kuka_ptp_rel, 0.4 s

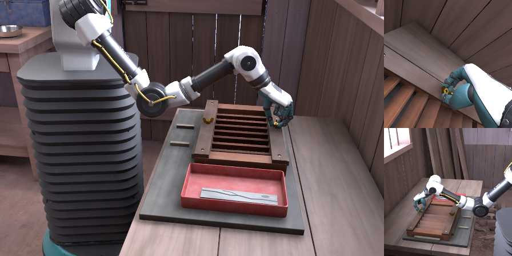R joints 36 11 89 3 -85 11, 604 -321 88, 0 0 -100, 98 -22 0, 7, tips 14 35 124, 23 57 125, 6 57 125, -10 43 56, -22 42 51. Torso joints 297. Base. Camera 247 -1334 603, 9 88 -46, 100 -9 1

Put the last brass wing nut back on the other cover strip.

PTP_REL {A1 1.66, A2 -0.10, A3 -3.02, A4 -0.07, A5 1.35, A6 -0.38}
GRIP(27.5)
SET_thumb({thumb_x 0.0, thumb_y -18.4, thumb_z 1.5})
SET_index({index_x 1.0, index_y 16.2, index_z 1.0})
SET_middle({middle_x 0.0, middle_y 15.1, middle_z 1.0})
SET_ring({ring_x -0.2, ring_y -0.8, ring_z 2.1})
SET_little({little_x -0.4, little_y -1.0, little_z 2.1})
